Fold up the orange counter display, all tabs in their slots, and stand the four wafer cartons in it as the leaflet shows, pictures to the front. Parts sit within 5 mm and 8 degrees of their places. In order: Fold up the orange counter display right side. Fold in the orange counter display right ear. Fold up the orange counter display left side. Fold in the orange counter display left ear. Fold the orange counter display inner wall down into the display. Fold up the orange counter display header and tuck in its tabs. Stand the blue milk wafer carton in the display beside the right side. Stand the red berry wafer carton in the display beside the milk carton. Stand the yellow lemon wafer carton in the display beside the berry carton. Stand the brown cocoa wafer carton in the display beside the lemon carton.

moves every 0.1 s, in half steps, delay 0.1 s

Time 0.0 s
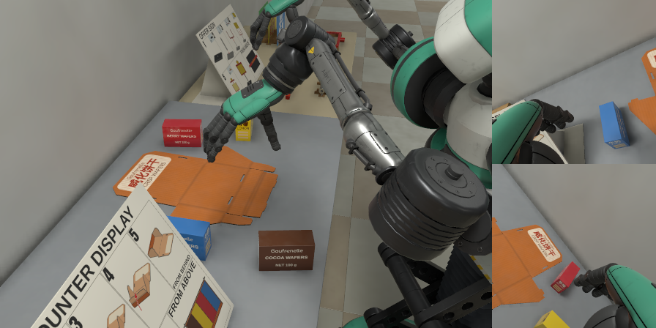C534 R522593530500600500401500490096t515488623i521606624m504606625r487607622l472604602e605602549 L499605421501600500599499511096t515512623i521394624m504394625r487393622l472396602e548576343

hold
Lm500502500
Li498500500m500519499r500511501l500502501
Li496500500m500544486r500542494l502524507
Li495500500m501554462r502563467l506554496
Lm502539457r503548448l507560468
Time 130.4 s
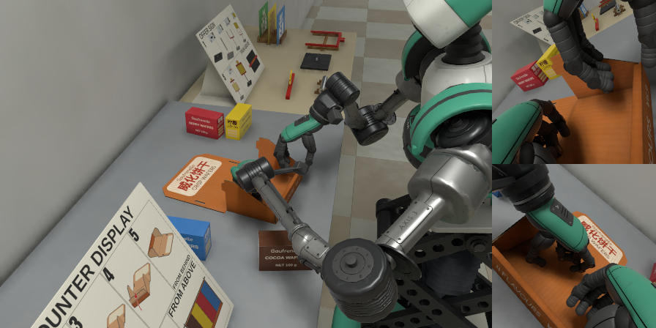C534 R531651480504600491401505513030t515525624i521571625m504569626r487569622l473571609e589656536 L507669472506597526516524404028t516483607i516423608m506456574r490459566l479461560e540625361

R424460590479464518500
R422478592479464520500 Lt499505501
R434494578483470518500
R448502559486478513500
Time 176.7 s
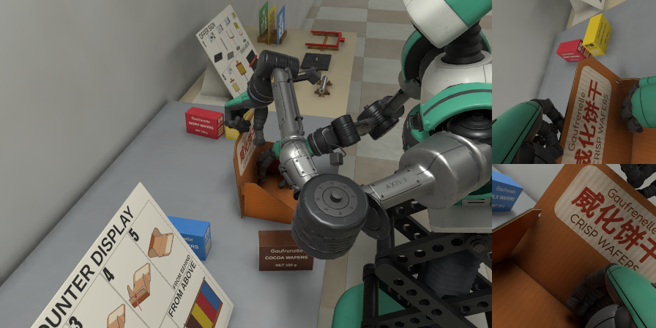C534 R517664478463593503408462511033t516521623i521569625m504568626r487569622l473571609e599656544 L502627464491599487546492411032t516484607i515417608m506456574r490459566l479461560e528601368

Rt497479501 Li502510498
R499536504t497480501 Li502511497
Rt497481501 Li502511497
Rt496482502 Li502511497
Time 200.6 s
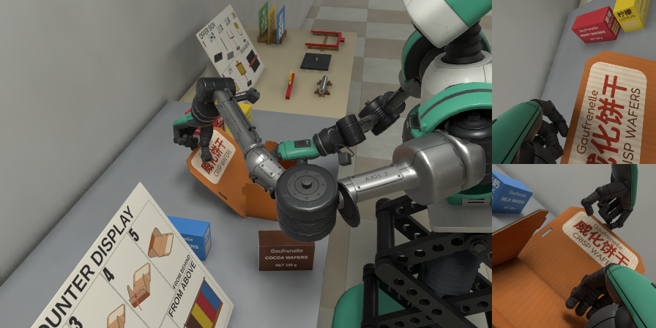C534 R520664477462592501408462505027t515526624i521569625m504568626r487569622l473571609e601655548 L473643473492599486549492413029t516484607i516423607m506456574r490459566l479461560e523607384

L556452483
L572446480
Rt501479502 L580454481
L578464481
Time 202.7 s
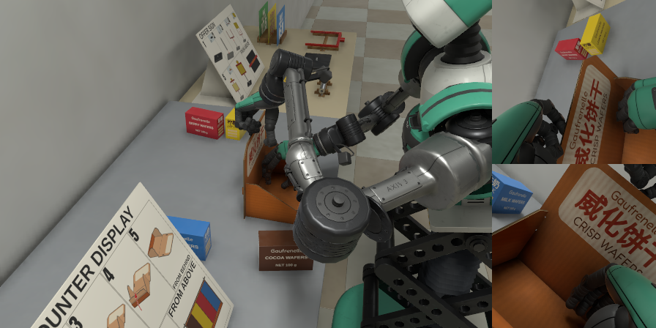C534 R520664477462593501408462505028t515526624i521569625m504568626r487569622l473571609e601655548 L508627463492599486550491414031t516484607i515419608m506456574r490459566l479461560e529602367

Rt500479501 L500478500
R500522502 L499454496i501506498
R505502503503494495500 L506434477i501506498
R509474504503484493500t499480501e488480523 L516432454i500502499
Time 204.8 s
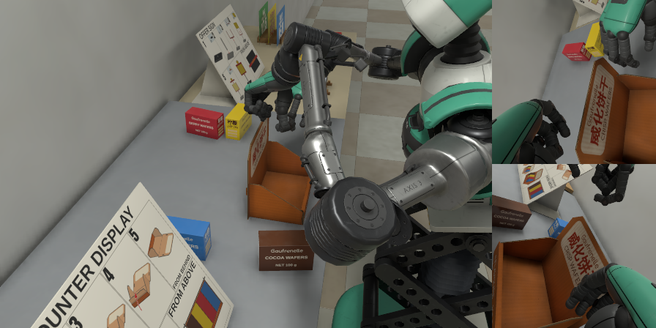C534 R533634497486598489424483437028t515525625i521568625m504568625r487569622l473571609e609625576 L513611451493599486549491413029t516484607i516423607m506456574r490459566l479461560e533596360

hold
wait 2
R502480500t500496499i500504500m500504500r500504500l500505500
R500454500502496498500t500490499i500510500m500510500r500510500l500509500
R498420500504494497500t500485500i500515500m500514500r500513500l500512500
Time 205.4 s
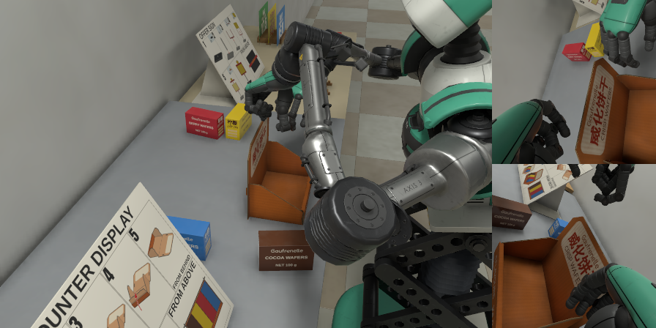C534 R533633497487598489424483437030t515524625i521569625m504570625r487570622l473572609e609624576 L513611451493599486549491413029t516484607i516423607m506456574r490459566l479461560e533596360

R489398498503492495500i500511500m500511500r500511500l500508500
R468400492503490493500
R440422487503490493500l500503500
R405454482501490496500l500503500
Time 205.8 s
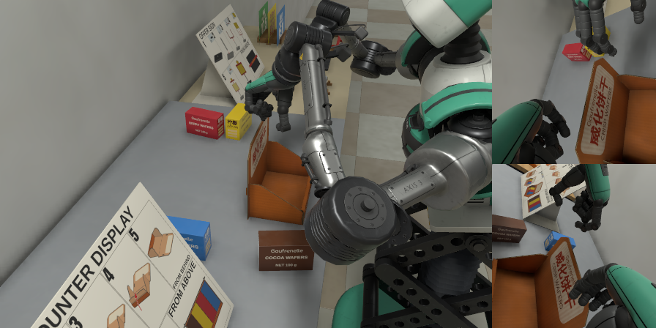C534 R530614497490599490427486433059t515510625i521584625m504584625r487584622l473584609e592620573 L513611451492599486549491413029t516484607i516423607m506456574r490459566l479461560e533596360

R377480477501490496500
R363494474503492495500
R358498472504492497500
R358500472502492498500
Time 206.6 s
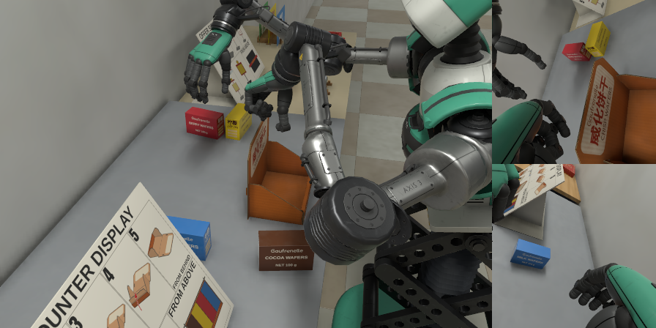C534 R479608487501600493437495422060t515509625i521584625m504584625r487585622l473587609e556605542 L513611451493599486549491413029t516484607i516423607m506456574r490459566l479461560e533596360

R430570487504492499500
R460602495504494499500
R482618499502494500500
R494608503502494498500
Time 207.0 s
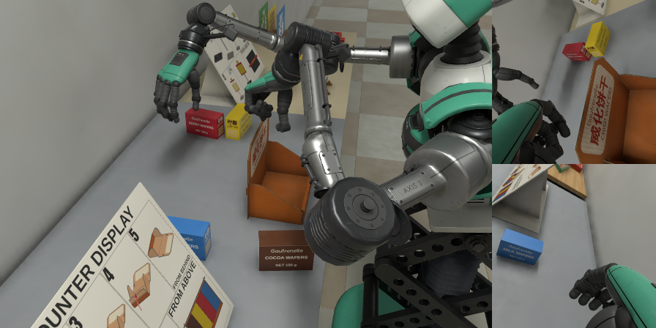C534 R464621484504600495442499418060t515509625i521584625m504584625r487585622l473587609e550600528 L513611451493599486549491413029t516484607i516423607m506456574r490459566l479461560e533596360

R498576502
R500540500502498500500
R500516500
R500502500
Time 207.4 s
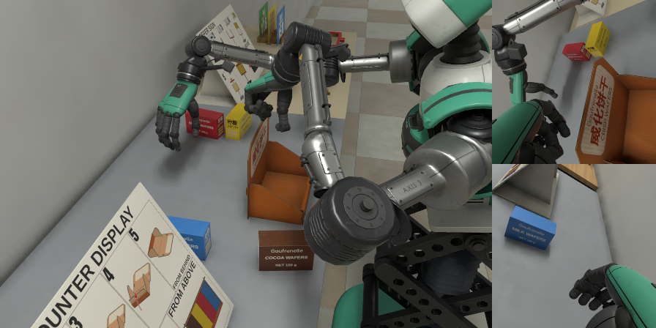C534 R464638485506600496445500417060t515509625i521584625m504584625r487585622l473587609e551608527 L513611451493599486549491413029t516484607i516423607m506456574r490459566l479461560e533596360

hold
hold
B499500506
B496501520
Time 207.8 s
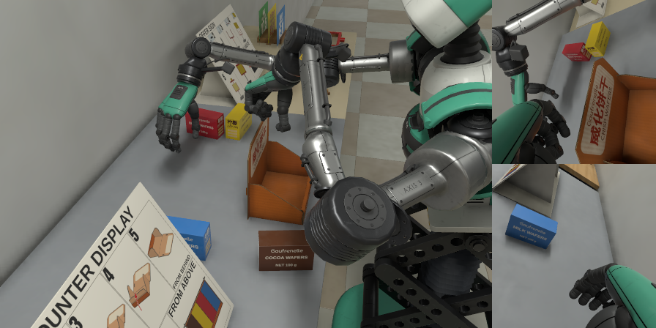C534 R464638485506600497445501417060t515509625i521584625m504584625r487585622l473587609e551608527 L513611451493599486549491413029t516484607i516423607m506456574r490459566l479461560e533596360

B493503537
B490504551
B488504562
B486504568
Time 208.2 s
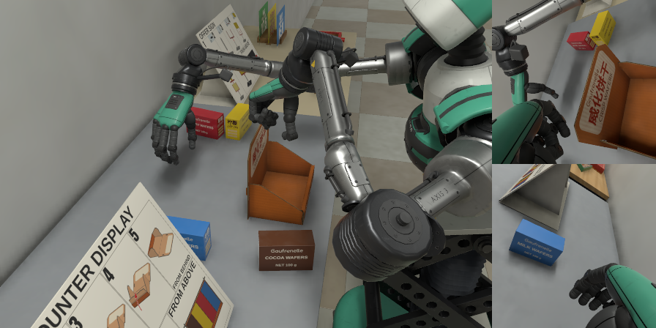C534 R463638468506600497453500412060t515509625i521584625m504584625r487585622l473587609e546608518 L516611440494599485557491418029t516484607i516423607m506456574r490459566l479461560e545596350

B487505568
B488504562
B490503551
B493503536
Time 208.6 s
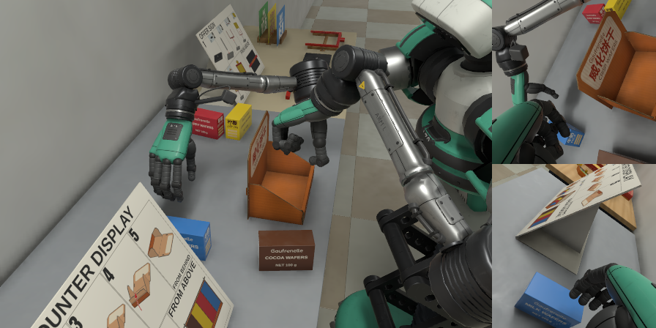C534 R468638434506600499471501404060t515509625i521584625m504584625r487585622l473587609e540608500 L526611416497599485571491430029t516484607i516423607m506456574r490459566l479461560e570596334

R499500504498500500500 B497502518
hold
hold
hold
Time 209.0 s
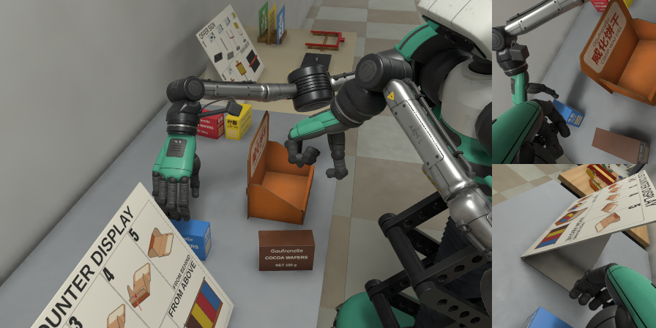C534 R472638423507600499477500403060t515509625i521584625m504584625r487585622l473587609e538608493 L530611409498599484576492435029t516484607i516423607m506456574r490459566l479461560e580596330

hold
hold
hold
hold
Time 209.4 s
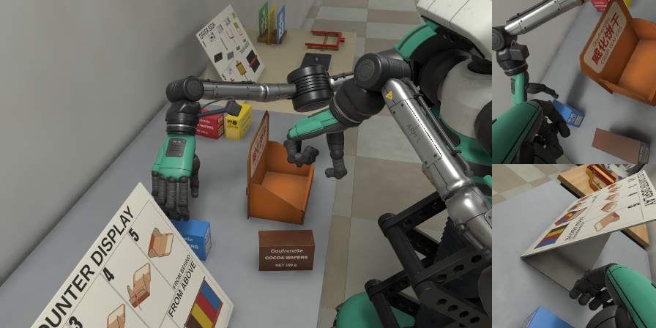C534 R472638423507600498477500403060t515509625i521584625m504584625r487585622l473587609e538608493 L530611409498599484576491435029t516484607i516423607m506456574r490459566l479461560e580596330

R500500502
R499500504
hold
R499498504
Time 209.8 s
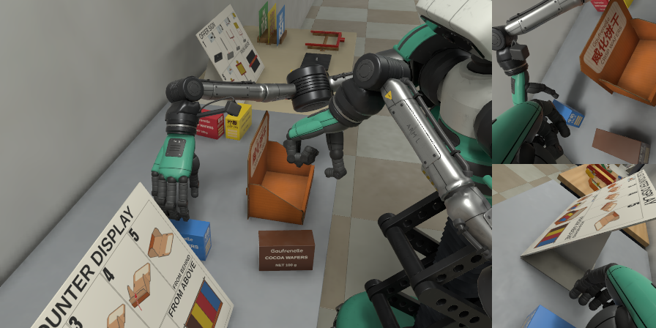C534 R471638424507600498477500403060t515509625i521584625m504584625r487585622l473587609e538608493 L529611409498599484576491435029t516484607i516423607m506456574r490459566l479461560e580596330

hold
hold
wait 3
R500498498
hold
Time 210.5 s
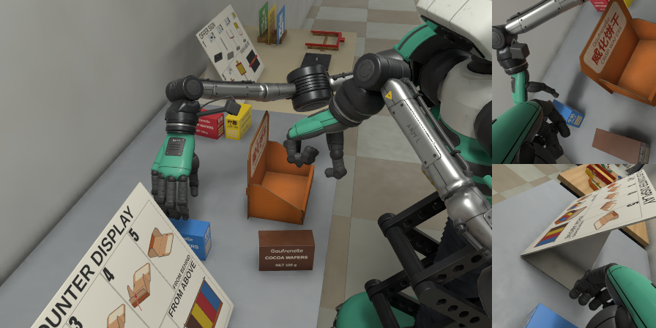C534 R471638424507600498477500403060t515509625i521584625m504584625r487585622l473587609e538608493 L529611409498599484576491435029t516484607i516423607m506456574r490459566l479461560e580596330

hold
hold
R500518500
R500540498500502500500
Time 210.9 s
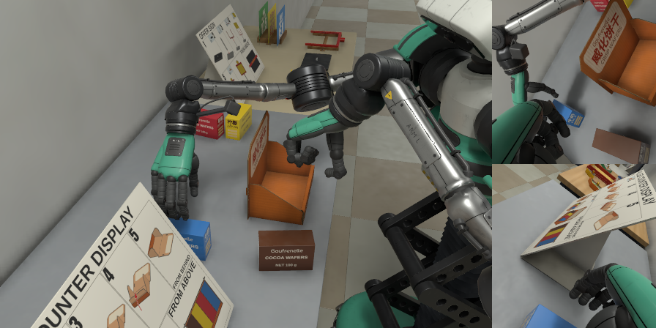C534 R471638424507600498477500403060t515509625i521584625m504584625r487585622l473587609e538608493 L529611409498599484576491435029t516484607i516423607m506456574r490459566l479461560e580596330

R498560500
R498566500500502500500
R500554500
R500534500
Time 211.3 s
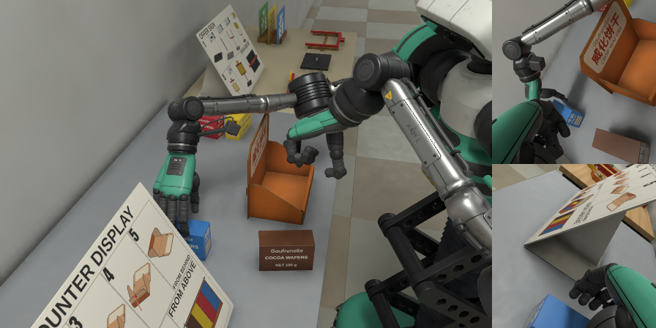C534 R471651424507600498476500403060t515509625i521584625m504584625r487585622l473587609e540613493 L529611409498599484576491435029t516484607i516423607m506456574r490459566l479461560e580596330

R500514500
hold
hold
R502502500t500502500i500497500m500497500r500497500l500497500
R502504500t500508500i500491500m500492500r500492500l500491500
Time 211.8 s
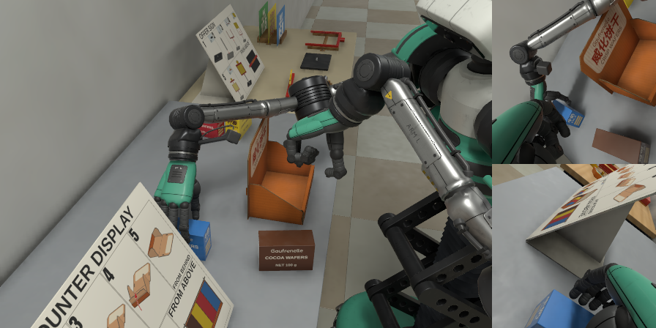C534 R471653424507600498476500403060t515509625i521584625m504584625r487585622l473587609e540615493 L529611409498599484576491435029t516484607i516423607m506456574r490459566l479461560e580596330

Rt500511500i500488500m500488500r500488500l500488500
R500502498t500511500i500488500m500488500r500488500l500489500
R500502498i500502500m500495500r500494500l500495500
R500502500t501507498i500499499m500501499r500499500l500498500
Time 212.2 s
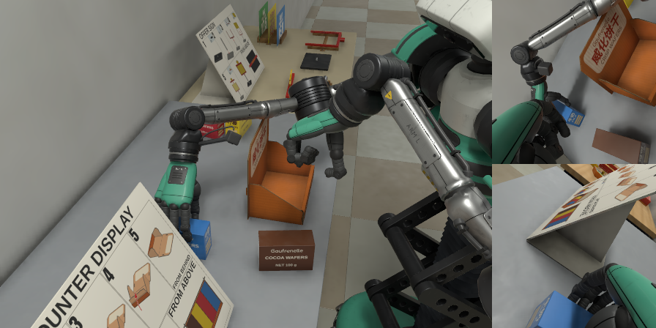C534 R471654423507600498476500403043t515516625i521573626m504574626r487574622l473574609e540615493 L529611409498599484576491435029t516484607i516423607m506456574r490459566l479461560e580596330

Rt501516497i500495499m500500499r500498499
R500498500t501521495i499490498m500496498
R500486500t501519496
R500470500t501520496i500488498m500493499l500497500
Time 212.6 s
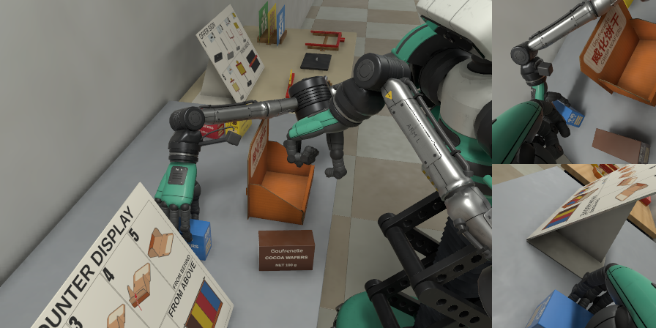C534 R471654423507600498476500403041t515518624i521574625m504575625r487574622l473572609e540615493 L529611409498599484576491435029t516484607i516423607m506456574r490459566l479461560e580596330

R502448500
R502436500t500520496
R502454500r501497499
hold
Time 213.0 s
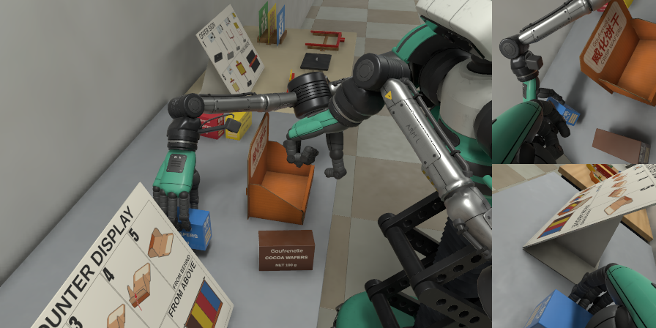C534 R471645423507600498476500403040t516518624i521574625m504574625r487574622l473570609e539612493 L529611409498599484576491435029t516484607i516423607m506456574r490459566l479461560e580596330

R500498500
hold
B500499500
B497492500
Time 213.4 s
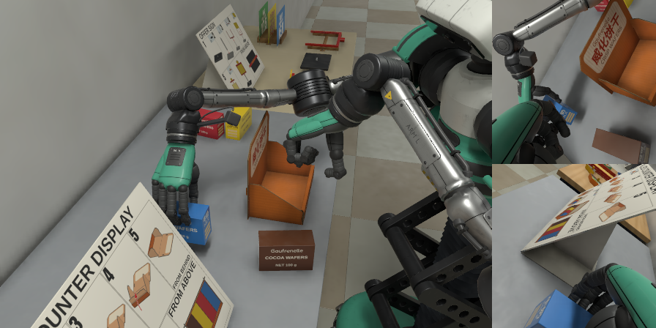C534 R471643423507600498476500403040t516518624i521574625m504574625r488574622l473570609e539611493 L529611409498599484576491435029t516484607i516423607m506456574r490459566l479461560e580596330

B492481500
B488471500
Rt499520496 B487469500
B489474500
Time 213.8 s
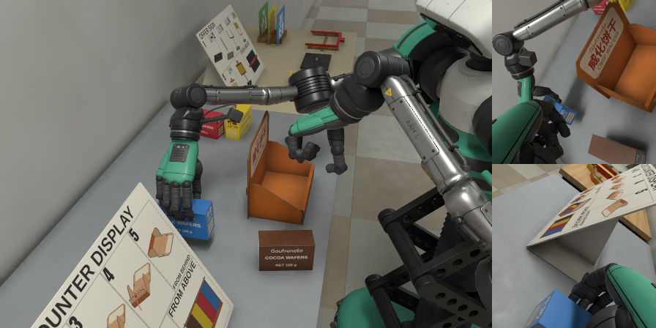C534 R473644430507600499476500403040t516518624i521574625m504574625r488574622l473570609e541611500 L531612415498599485576491435029t516484607i516423607m506456574r490459566l479461560e582596337

B494487500
hold
hold
hold
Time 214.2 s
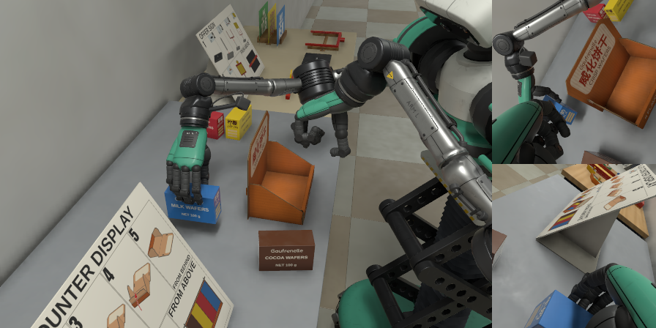C534 R475643438507600498476500403040t515518624i521573625m504574625r488574622l473570609e543611507 L534611424498599484576491435029t516484607i516423607m506456574r490459566l479461560e584596344

hold
hold
hold
hold
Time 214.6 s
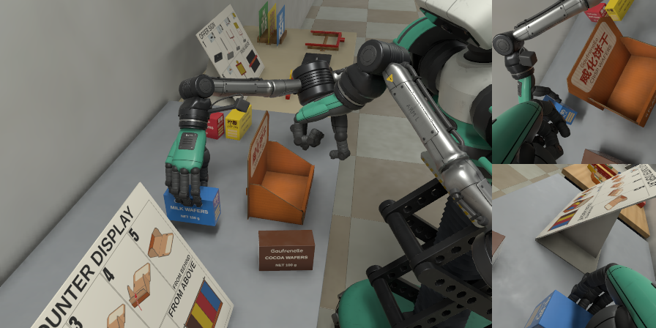C534 R475643438507600498476500403040t515518624i521573625m504574625r488574622l473570609e543611507 L534611424498599484576491435029t516484607i516423607m506456574r490459566l479461560e584596344

R500478498
R502452500500502500500
R502414502
R502388502500502500500
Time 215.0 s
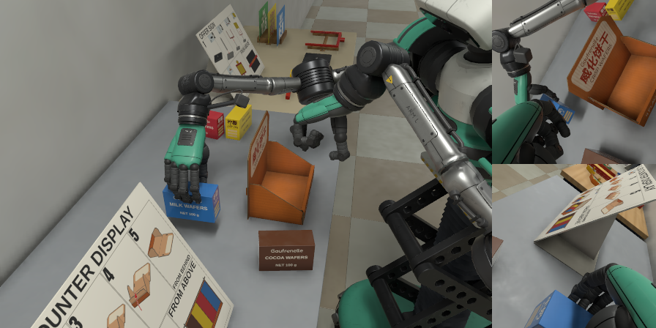C534 R475639437507600498475500403040t515518624i521573625m504574625r488574622l473570609e543609507 L534611423498599484576491435029t516484607i516423607m506456574r490459566l479461560e584596344

R500366500500504500500
R502362500
R513370506500504500500
R527390519500504500500
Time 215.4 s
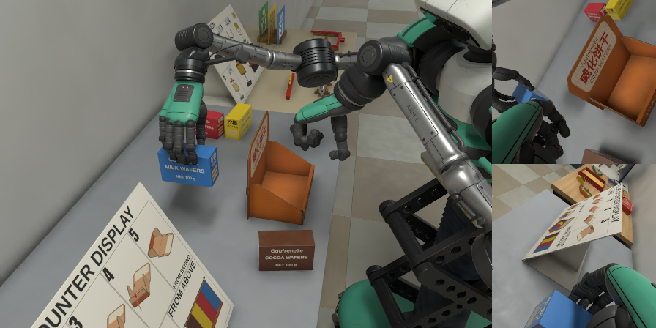C534 R475613437507600498473500404040t515518624i521573625m504574625r488574622l473570609e542594503 L534611423498599484576491435029t516484607i516423607m506456574r490459566l479461560e584596344

R547426536500504500500e491500553
R563458551500504500500e489532581
R581482564502504500500e495544607
R599492577e505550616
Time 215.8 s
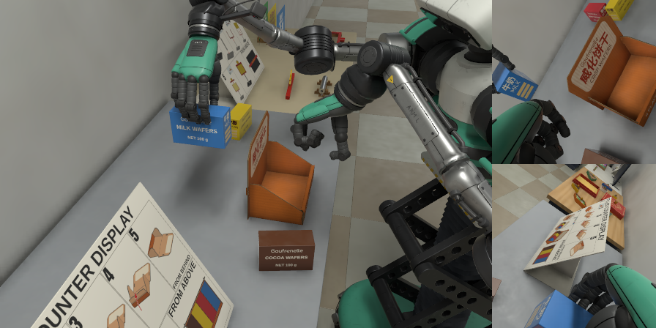C534 R484597444506600498470500405040t515518624i521573625m504574625r488574622l473570609e541592512 L534611423498599484576491435029t516484607i516423607m506456574r490459566l479461560e584596344

R612500583500504498500e518554614
R617502588e527550606
R618500586501504496500t499520496i499489498m501493498r500498500e534540599
R615502588
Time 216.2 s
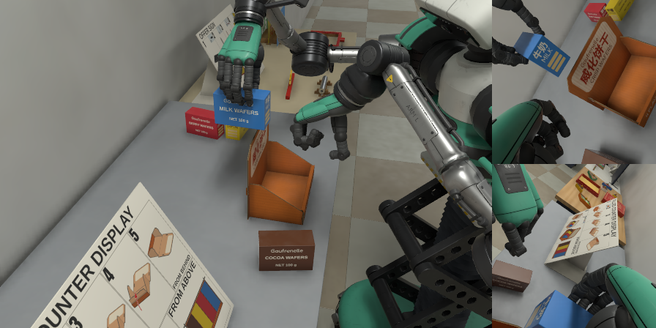C534 R506595460505600497467499406040t515518624i521573625m504574625r488574622l473570609e545602536 L534611423498599484576491435029t516484607i516423607m506456574r490459566l479461560e584596344

R610506583503504496500
R604514580
R587536565500504498500
R561568547500504498500
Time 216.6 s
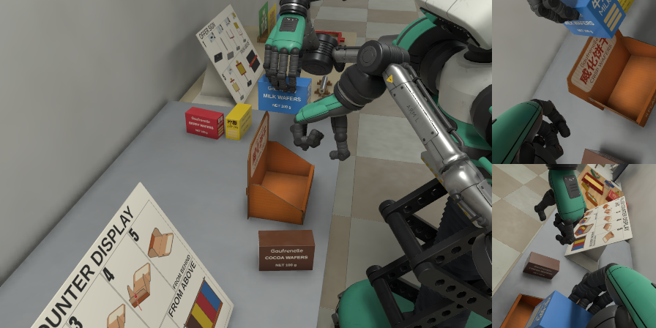C534 R529597477505600498464500407040t514518624i521573625m504574625r487574622l473570609e555609555 L534611423498599484576491435029t516484607i516423607m506456574r490459566l479461560e584596344

R534598526
R515616509501502496500
R504606501
R502578500500502498500
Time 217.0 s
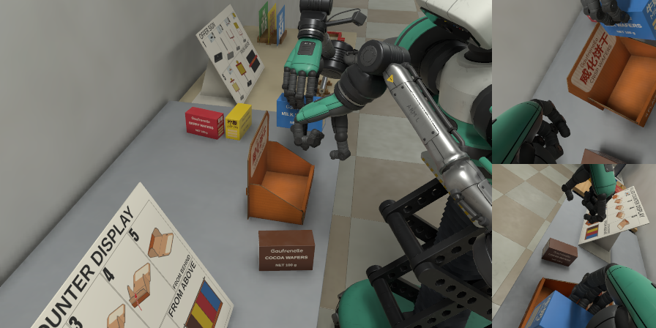C534 R538615483506600497462500408040t514518624i521573625m504574625r487574622l473569609e569619567 L534611423498599484576491435029t516484607i516423607m506456574r490459566l479461560e584596344

R500544500
R500518500
R500504500t501520496r500497499
hold
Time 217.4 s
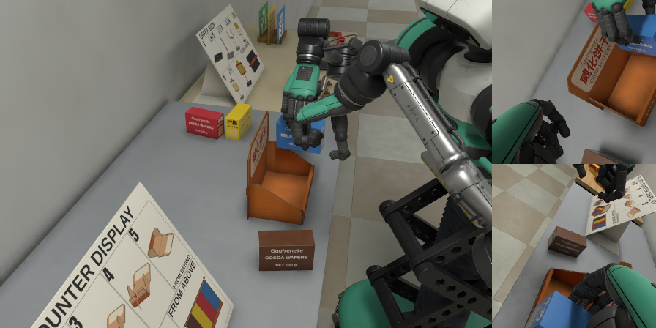C534 R538626483507600497461500408040t514518624i521573625m504574625r487574622l473569609e575622570 L534611423498599484576491435029t516484607i516423607m506456574r490459566l479461560e584596344

hold
hold
hold
R500498502
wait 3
R492502497504496499500
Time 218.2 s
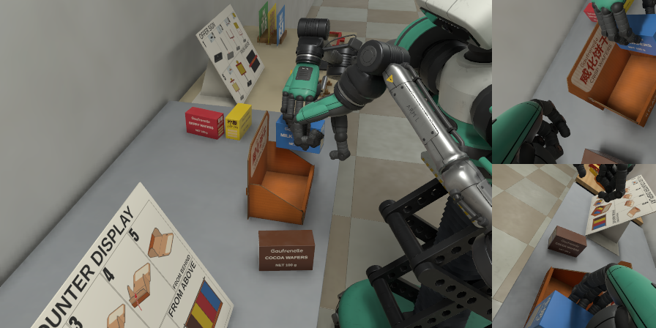C534 R538626484507600497461500408040t514518624i521573625m504574625r487574622l473569609e576622571 L534611423498599484576491435029t516484607i516423607m506456574r490459566l479461560e584596344

R481506493509492497500
R467514489513486496500t502520496l499500500
R462526486517482493500
R468550487519486493500
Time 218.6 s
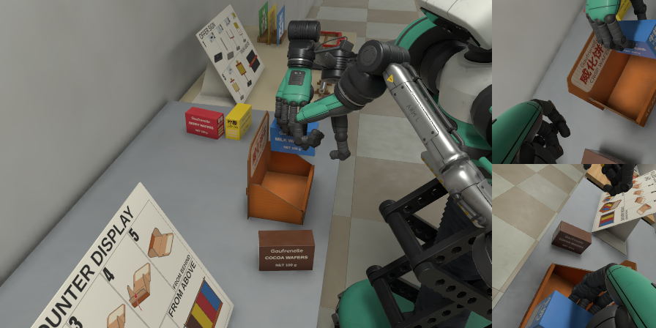C534 R533629482510599505468508406040t515518624i521573625m504574625r487574622l472569609e570623566 L534611423498599484576491435029t516484607i516423607m506456574r490459566l479461560e584596344

R480570489519492495500
R493580495517496497500
R500578498512498498500
R506558503508500499500
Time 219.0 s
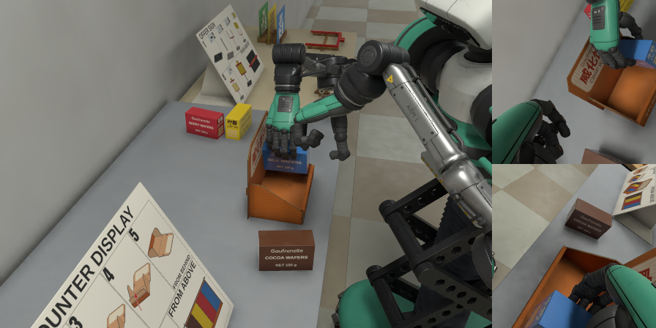C534 R529644481514597519474522406040t515518624i521573625m504574625r487574622l472569609e566626560 L534611423498599484576491435029t516484607i516423607m506456574r490459566l479461560e584596344

R507536507
R505518507
R503508505
R501502504
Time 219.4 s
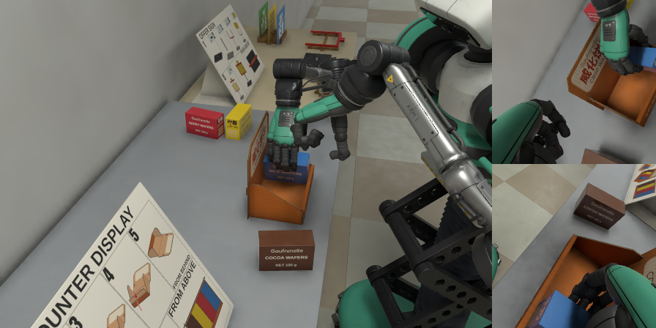C534 R530651482514597521474524406040t515518624i521573625m504574625r487574622l472569609e569628561 L534611423498599484576491435029t516484607i516423607m506456574r490459566l479461560e584596344

hold
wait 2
R500498498t500510499i500494499m500497499r500499500
Rt501500500i500499500m500499500r500499500
R500498498t500499500i500501500m500501500r500501500l500501500
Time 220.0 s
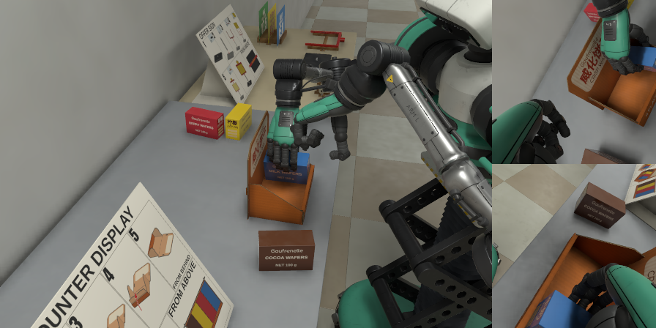C534 R530651483514597521474524406041t515518624i521573625m504574625r487574622l472569609e569628562 L534611423498599484576491435029t516484607i516423607m506456574r490459566l479461560e584596344

R500498498t500499500i500502500m500502500r500502500l500502500
R501494496t500499500i500502500m500503500r500503500l500503500
R499490496t500498500i500503500m500503500r500503500l500504500
R499482496t500493500i500508500m500508500r500508500l500512500
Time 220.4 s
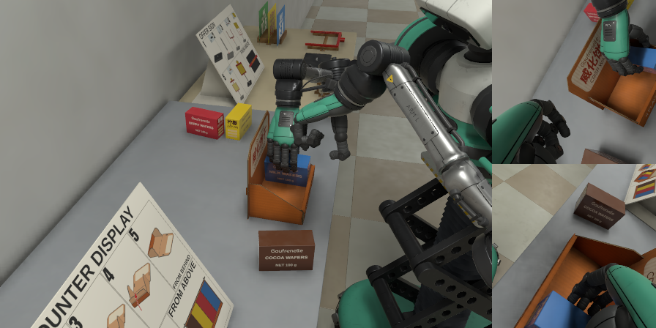C534 R530651482514597521474524406046t515515625i521576625m504576626r487576622l472571609e569628561 L534611423498599484576491435029t516484607i516423607m506456574r490459566l479461560e584596344

R501470496t500494500l500514500
R509454497t500497500i500505500r500505500
R515446496
R511462498
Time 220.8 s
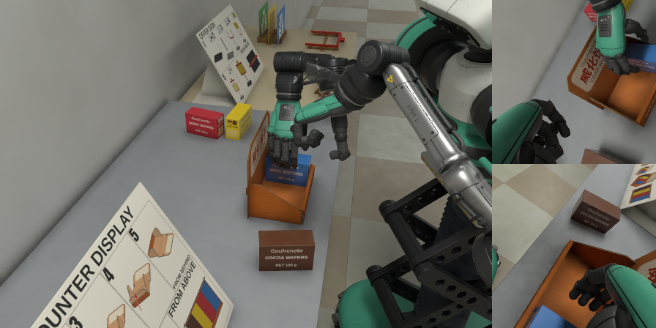C534 R531645481514597521474524406059t515509625i521583626m504583626r487584622l472586609e566627560 L534611423498599484576491435029t516484607i516423607m506456574r490459566l479461560e584596344

R504484499
hold
R500500500
hold
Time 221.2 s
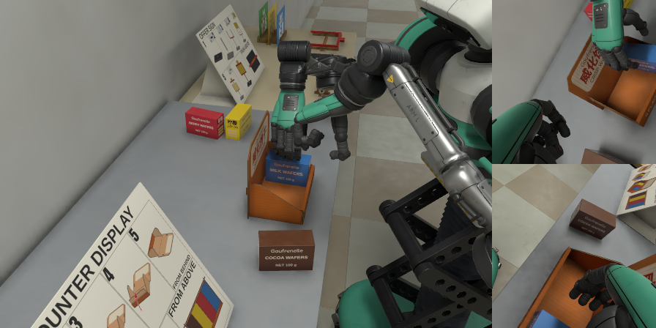C534 R532640481514597521474524406059t515509625i521584626m504584626r487584622l472587609e565625559 L534611423498599484576491435029t516484607i516423607m506456574r490459566l479461560e584596344

hold
R500480500
R500456500500502500500
R500420500498504502500
R500394502496504501500e472440499
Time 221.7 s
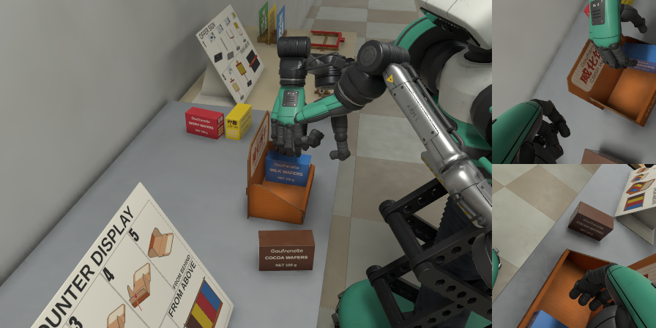C534 R532636481514597521474524407059t515509625i521584626m504584626r487584622l472587609e563624559 L534611423498599484576491435029t516484607i516423607m506456574r490459566l479461560e584596344

R492386511493504503500e475426506
R482396525493506503500e487426516
R459426550494506501500e502450523
R437454575494506501500e516472529
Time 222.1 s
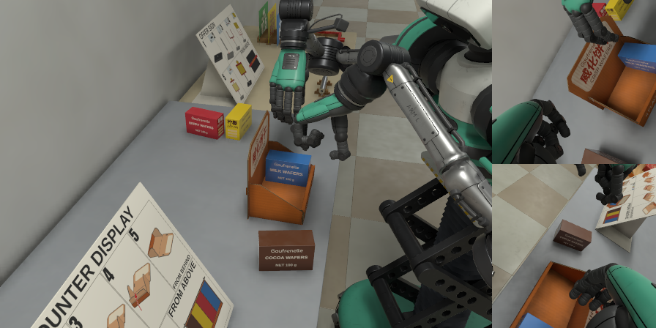C534 R530614483513598516470520407059t515509625i521584626m504584626r487584622l472587609e558611559 L534611423498599484576491435029t516484607i516423607m506456574r490459566l479461560e584596344

R422480593493504503500e523490530
R413494601495504503500e522494526
R410500605495506503500
R410500605495506503500
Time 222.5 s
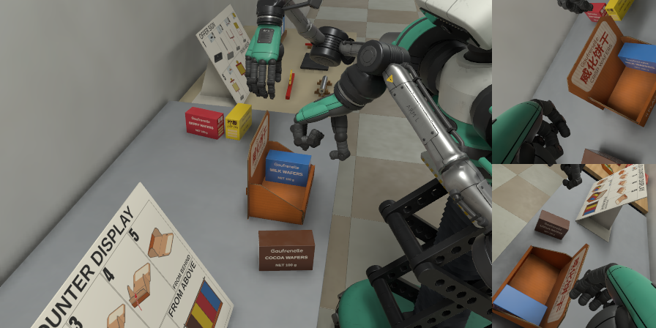C534 R515608501512599511467515407059t515509625i521584626m504584626r487584622l472587609e562607565 L534611423498599484576491435029t516484607i516423607m506456574r490459566l479461560e584596344

R408500605495506503500
R408500605495506503500
R408500606495506503500
R410500605495504505500
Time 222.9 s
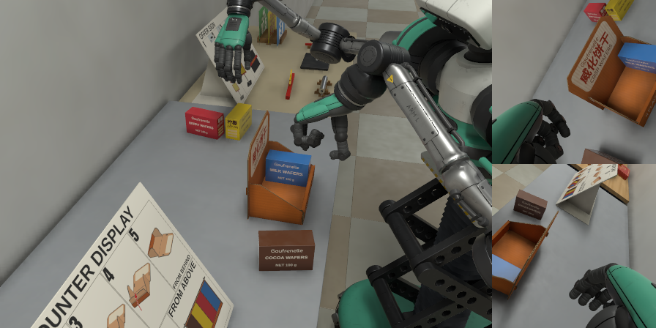C534 R496608523511599507462510408059t515509625i521584626m504584626r487584622l472587609e562604565 L534611423498599484576491435029t516484607i516423607m506456574r490459566l479461560e584596344

R415508596495504505500
R423520587497506506500
R441546565497506504500
R460576544497506504500
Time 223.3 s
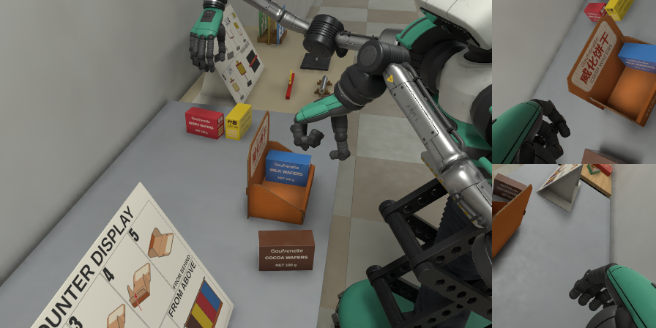C534 R479610544509600501459505409059t515509625i521584626m504584626r487584622l472587609e555596558 L534611423498599484576491435029t516484607i516423607m506456574r490459566l479461560e584596344

R478602523497504504500
R490612509497504504500
R500594502497504504500e524554526
R502564502
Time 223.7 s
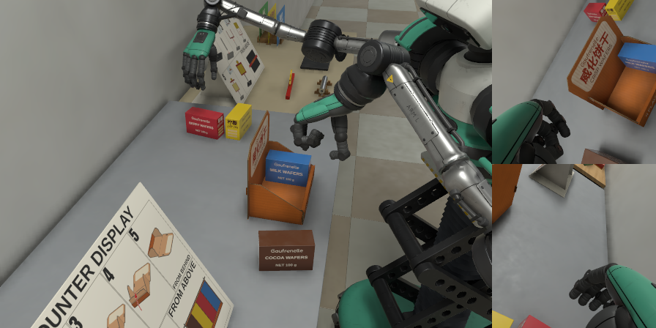C534 R473629550508600498456501410059t515509625i521584626m504584626r487584622l472587609e555602557 L534611423498599484576491435029t516484607i516423607m506456574r490459566l479461560e584596344

R502532500500502502500
hold
hold
hold
